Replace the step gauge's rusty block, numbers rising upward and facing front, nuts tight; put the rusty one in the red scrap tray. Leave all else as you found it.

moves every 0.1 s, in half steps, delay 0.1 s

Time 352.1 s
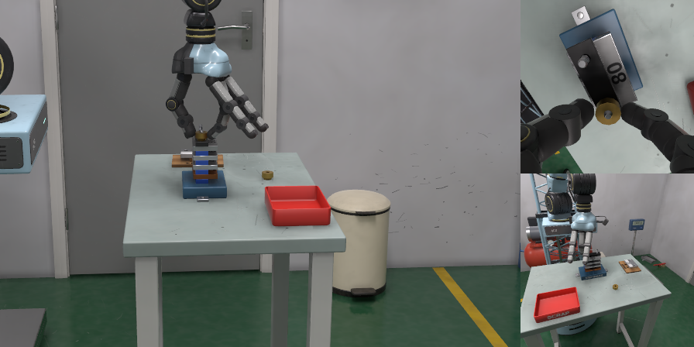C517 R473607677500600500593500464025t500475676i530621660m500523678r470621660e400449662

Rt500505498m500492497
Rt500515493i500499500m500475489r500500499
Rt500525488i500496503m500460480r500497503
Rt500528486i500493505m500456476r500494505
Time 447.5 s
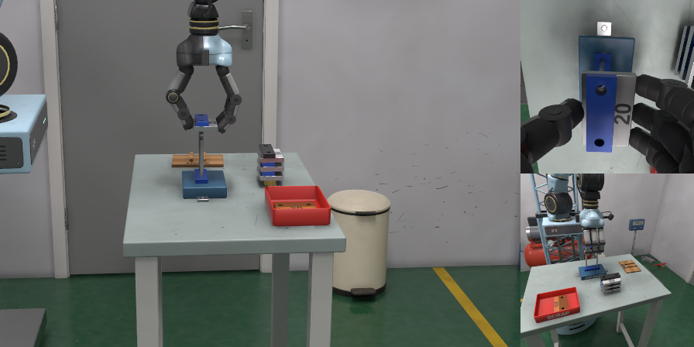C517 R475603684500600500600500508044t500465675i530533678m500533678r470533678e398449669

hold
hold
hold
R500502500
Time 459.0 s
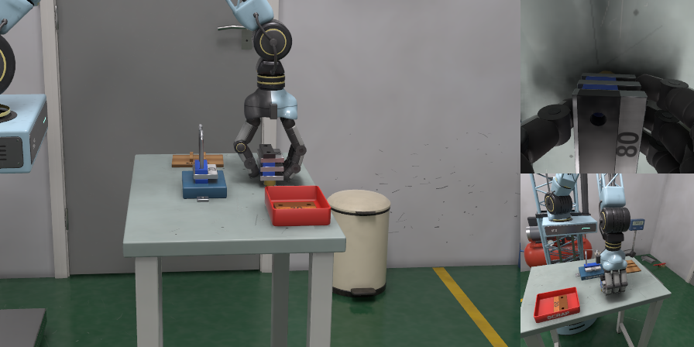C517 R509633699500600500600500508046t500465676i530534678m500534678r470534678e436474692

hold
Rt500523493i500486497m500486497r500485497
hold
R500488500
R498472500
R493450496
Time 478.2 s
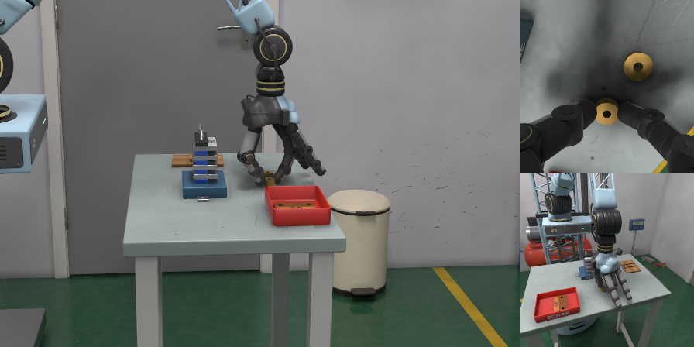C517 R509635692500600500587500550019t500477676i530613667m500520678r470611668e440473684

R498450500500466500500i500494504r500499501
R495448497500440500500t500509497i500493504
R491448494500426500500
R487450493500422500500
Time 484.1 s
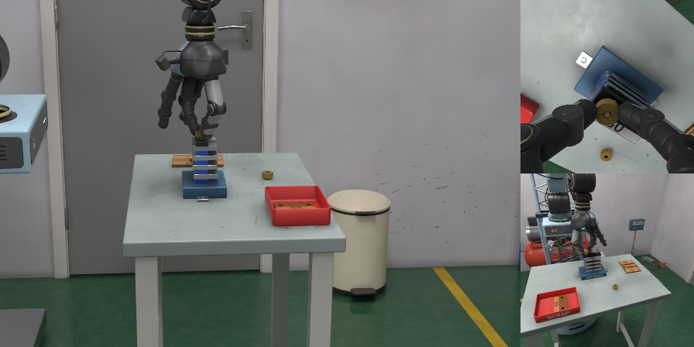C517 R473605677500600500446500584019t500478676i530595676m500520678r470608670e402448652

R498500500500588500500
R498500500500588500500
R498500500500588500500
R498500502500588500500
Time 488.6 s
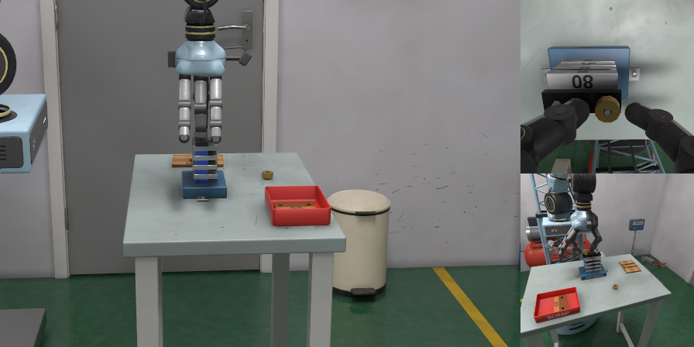C517 R473605677500600499511499401035t500470676i530613667m500528678r470615665e398448665

R498500500500412500500r500508493
R498500500500414500500i500505496r500508493
R500500500500414500500r500505496
R500500500500414500500i500504496
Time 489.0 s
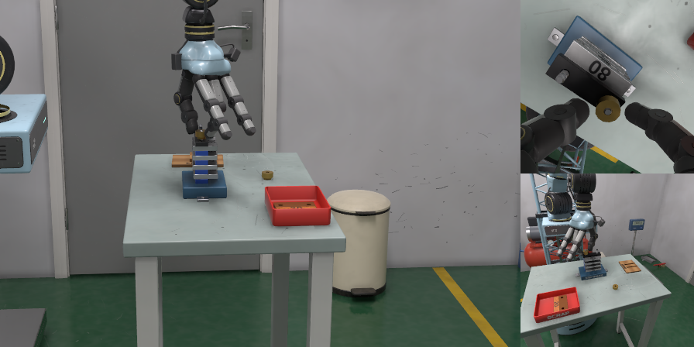C517 R473605677501600500569499428035t500470676i530621660m500528678r470623658e399448662

R500500500500412500500
R500498500500412500500i500501499
R500498498500414500500
R500500498500414500500
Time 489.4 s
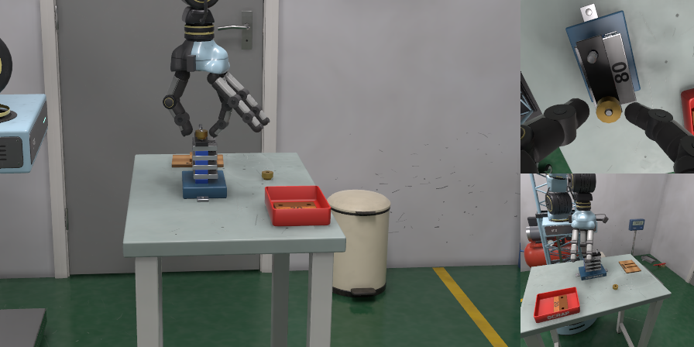C517 R473605677501600500599499484035t500470676i530625657m500528678r470625657e400448659

R500500500500414500500
R500500500500414500500
R500500500500412500500
R500500500500412500500
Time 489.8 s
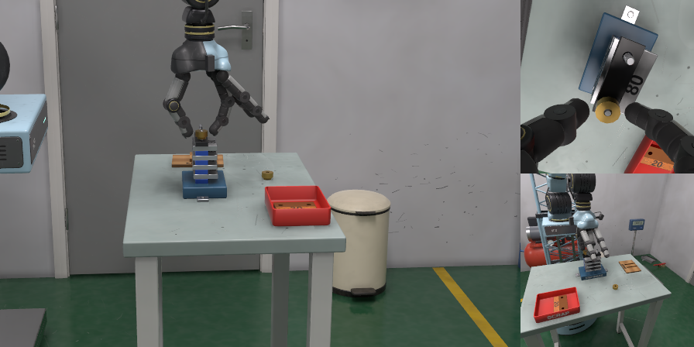C517 R473605677501600501589499546035t500470676i530625656m500528678r470625657e400448657

R500500500500414500500
R500500498498414500500
R500500498498414500500
R500500500500414502500
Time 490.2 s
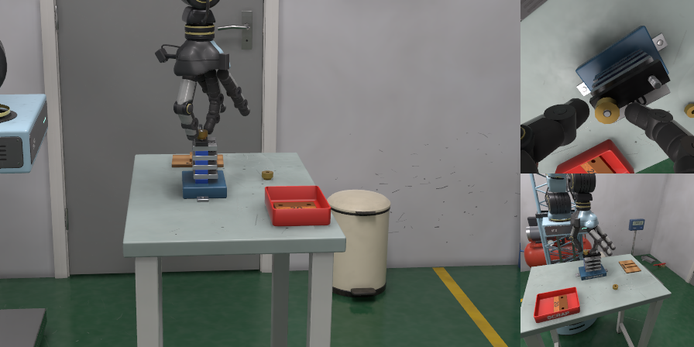C517 R473605677500600500544499590035t500470676i530625656m500528678r470625657e401448655

R500500500500414502500
R500500498500412500500
R498500500500412500500e498500498
R498500500500414500500
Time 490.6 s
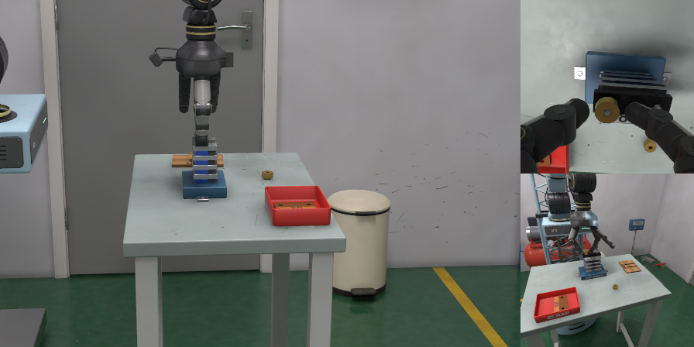C517 R473605677500600500481500598035t500470676i530625656m500528678r470625657e402448653

R500500500500414500500
R500500498500412500500
R500500500500412500500
R500500500500410500500
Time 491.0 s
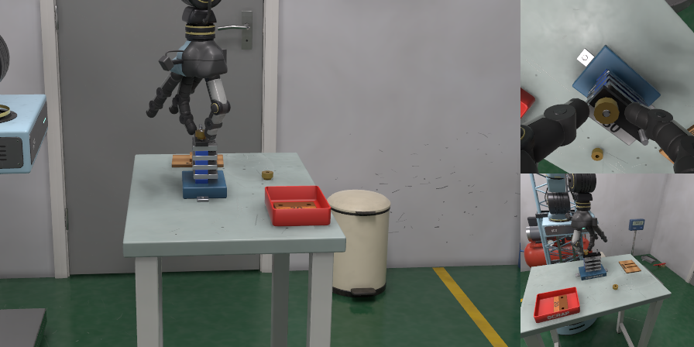C517 R473605677500600500426500567035t500470676i530625656m500528678r470625657e402448652

R500500500500410500500
R500502498500410500500
R500502500500418500500
R500502500500450500500
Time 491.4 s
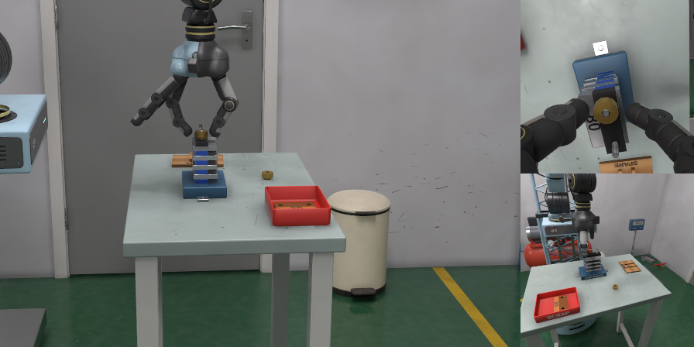C517 R473605677500600500400500508035t500470676i530625656m500528678r470625657e403448649

R500500500
hold
hold
Rt500503500m500497500
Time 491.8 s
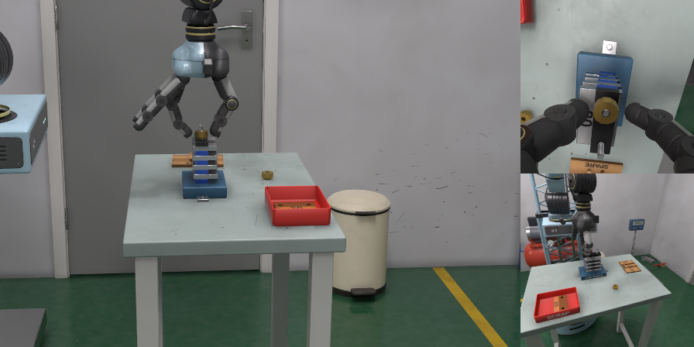C517 R473606677500600500401500486035t500470676i530625656m500528678r470625657e404448649

R500500500500502500500t500507500m500493500
R500500500500504500500t500510500m500490500
R500500500500504500500t500506500m500494500
R500500500500506500500t500500499m500494499
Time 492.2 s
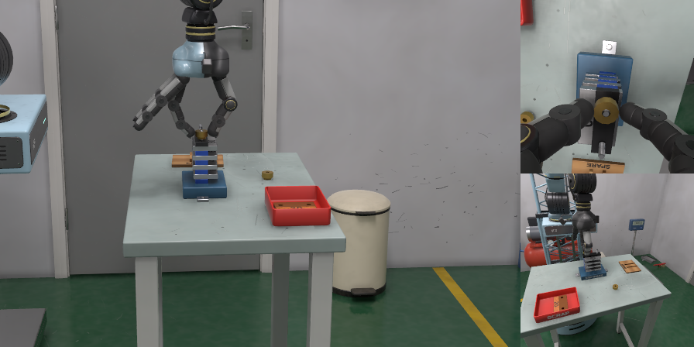C517 R473606677500600500401500487023t500475677i530625656m500522679r470625657e403448649

R498500500500510500500t500505498i500498502m500493497r500498501
R498500500500520500500t500509497i500493506m500488495r500494505
R500500500500532500500t500513496m500484494r500493506
R500500500500556500500i500493506m500485494r500492506
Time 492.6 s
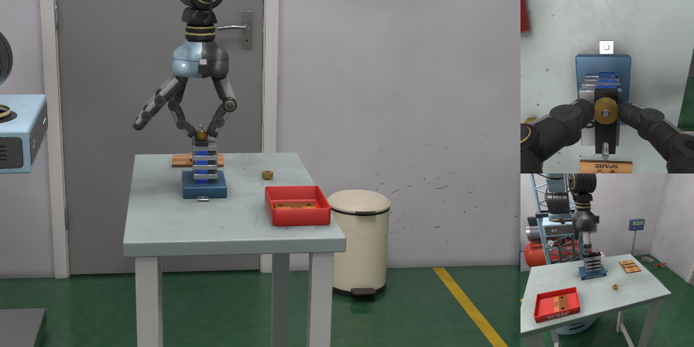C517 R473606677500600500400500498021t500475676i530622660m500520678r470621660e403448649

R500500500500578500500i500492506m500484494r500492506
R500498500500588500500i500492506r500492506
R500498500500590500500i500492506r500492505
R500500500500590500500i500492505r500492505
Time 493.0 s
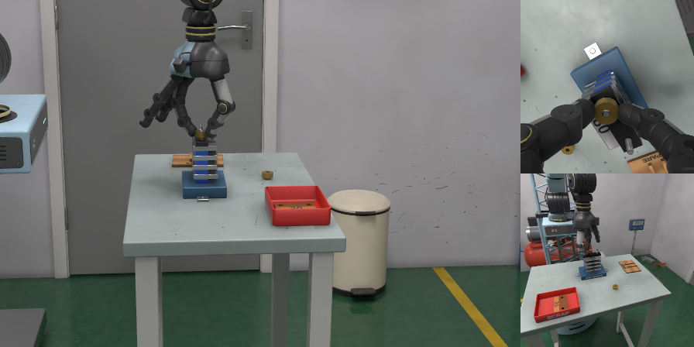C517 R473606677500600500414500552020t500476676i530613667m500520678r470612667e403448651

R500500500500590500500i500492505r500492505
R500498500500588500500r500492505
R500498500500588500500i500494503r500492505
R500500500500586500500i500495503r500493504
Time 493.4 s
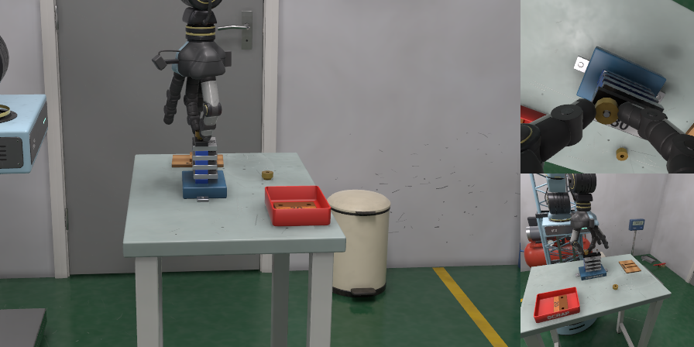C517 R473606677500600500464500593020t500476676i530605672m500520678r470603673e402448653

R498500500500586500500
R498500498500588500500i500495502
R500500500500588500500i500498501
R500498498500586500500
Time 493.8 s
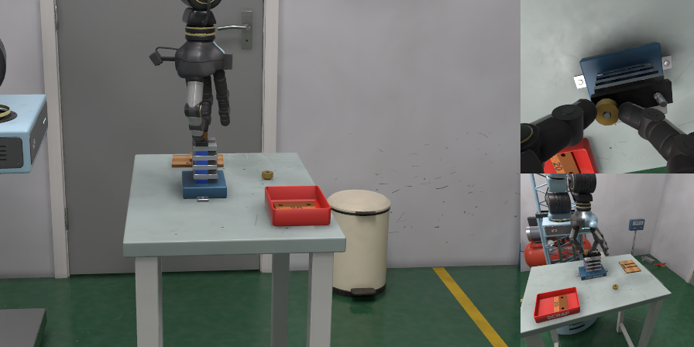C517 R473606677500600500527500596020t500478676i530599675m500520678r470598676e402448655

R500498498500586500500i500497501r500499500
R500500498500588500500i500498501
R500500498500588500500
R500500500500586500500i500498501m500483493r500498501
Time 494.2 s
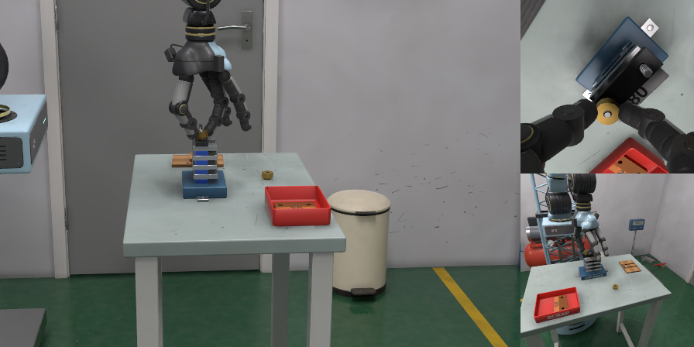C517 R473606677500600500579500561019t500478676i530597676m500520678r470596676e401448657

R500500500500586500500
R500500498500586500500
R498500498500588500500e492500517
R498500500500588500500
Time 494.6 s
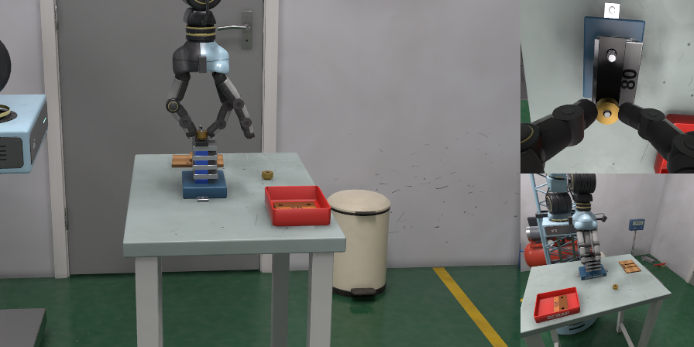C517 R473606677500600500600500503019t500478676i530595677m500520678r470595677e401448659

R498500500500586500500
R498500500500586500500
R498500500500588500500
R498500500500588500500
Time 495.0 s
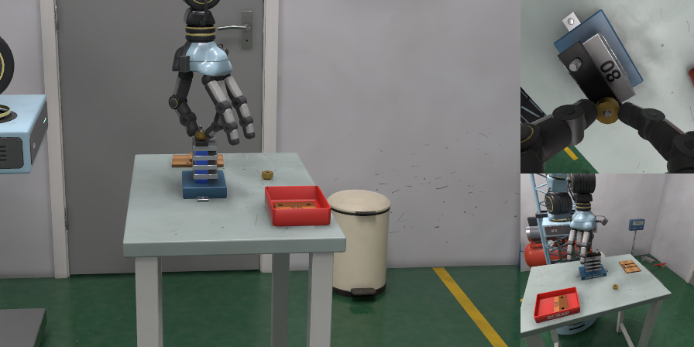C517 R473606677500600500582500442019t500478676i530595677m500520678r470595677e400448662

R498500500500588500500
R498500500500590500500
R498500500500590500500
R498500500500590500500
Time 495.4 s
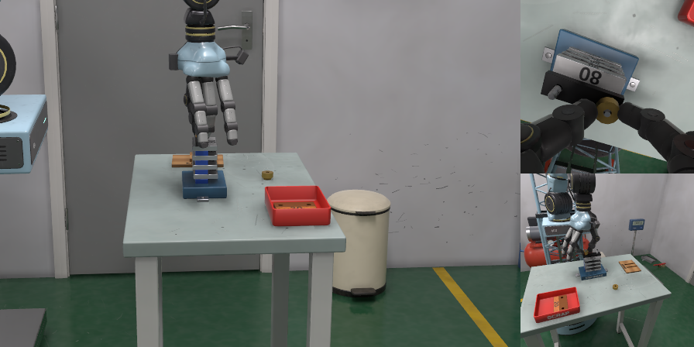C517 R474606677501600500530500404019t500478676i530595677m500520678r470594677e399449664

R498500500500590500500
R498500500500590500500
R498500500500590502500
R498500500500590502500
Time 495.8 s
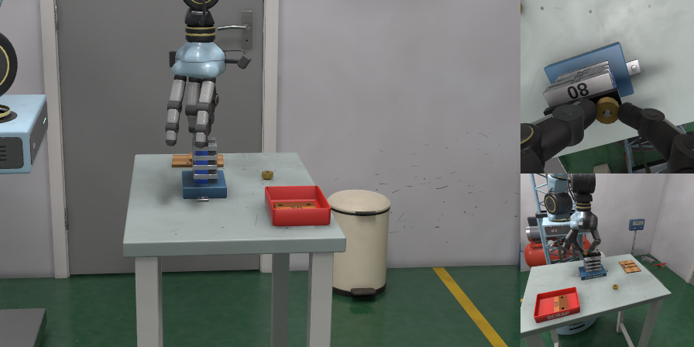C517 R474606677500600500465500406019t500478676i530595677m500520678r470594677e398449667

R498500500500592500500
R498500500500592500500
R498500500500578500500
R498500500500544500500
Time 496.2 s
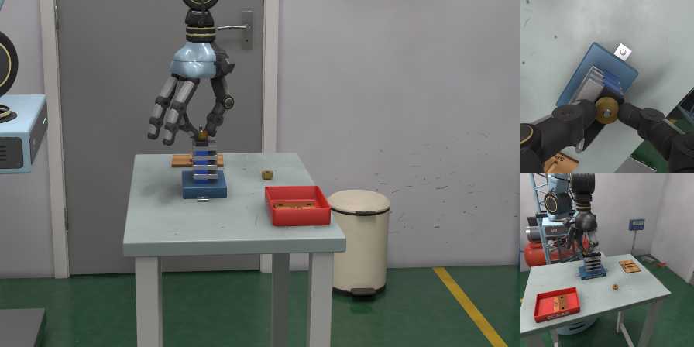C517 R473606677500600500415500448019t500478676i530595677m500519677r470594677e397450671

hold
hold
Rt500509497m500487496
R498500500500492500500t500504499m500494498
